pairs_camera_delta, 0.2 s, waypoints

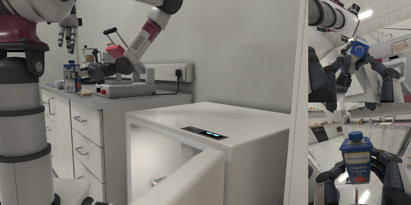R -352 -118 1013, -97 15 19, 17 -15 97, 50, tips 0 -37 145, 23 30 147, 0 30 147, -23 30 147. L -363 -232 995, 0 99 15, -20 -15 97, 40, tips 0 30 145, 23 -103 129, 0 -28 146, -23 -103 129. Camera 1039, -1 -99 -15

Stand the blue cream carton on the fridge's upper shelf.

R: position x=+0 y=-1 z=+0 rotation rx=+0.0 ry=+0.2 rz=+0.1 grip=-15 thumb thumb_x=+0 thumb_y=+25 thumb_z=-7 index index_x=+0 index_y=-14 index_z=-3 middle middle_x=+0 middle_y=-14 middle_z=-3 ring ring_x=+0 ring_y=-14 ring_z=-3 | L: position x=+0 y=+1 z=+0 grip=-3 thumb thumb_x=+0 thumb_y=-2 thumb_z=+0 index index_x=+0 index_y=+0 index_z=+0 middle middle_x=+0 middle_y=+3 middle_z=+0 ring ring_x=+0 ring_y=+0 ring_z=+0
